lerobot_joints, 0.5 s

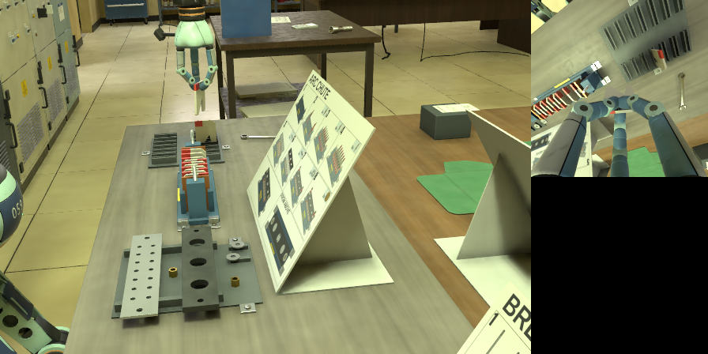R joints -22 23 93 -3 56 -8, 475 188 205, 1 0 -100, 85 52 1, 0, tips 0 -7 146, 6 2 144, -9 6 147. Torso joints 283. Base. Camera 448 -1238 530, 12 92 -37, 99 -14 -3
{"j1.pos": -21.6, "j2.pos": 23.3, "j3.pos": 93.0, "j4.pos": -3.4, "j5.pos": 56.5, "j6.pos": -7.9, "grip.pos": 0, "thumb_x.pos": 0.0, "thumb_y.pos": -7.0, "thumb_z.pos": 145.8, "index_x.pos": 6.0, "index_y.pos": 1.7, "index_z.pos": 144.5, "middle_x.pos": -9.4, "middle_y.pos": 6.4, "middle_z.pos": 146.5, "t1.pos": 283.3, "forward.pos": 0.0, "left.pos": 0.0, "turn_left.pos": 0.0}

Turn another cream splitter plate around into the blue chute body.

{"j1.pos": -13.4, "j2.pos": 18.7, "j3.pos": 100.3, "j4.pos": -2.5, "j5.pos": 53.7, "j6.pos": -71.5, "grip.pos": 10, "thumb_x.pos": 0.0, "thumb_y.pos": 9.9, "thumb_z.pos": 135.2, "index_x.pos": -15.2, "index_y.pos": -9.1, "index_z.pos": 129.0, "middle_x.pos": 14.9, "middle_y.pos": -8.4, "middle_z.pos": 128.5, "t1.pos": 283.3, "forward.pos": -0.1, "left.pos": 0.0, "turn_left.pos": 0.0}
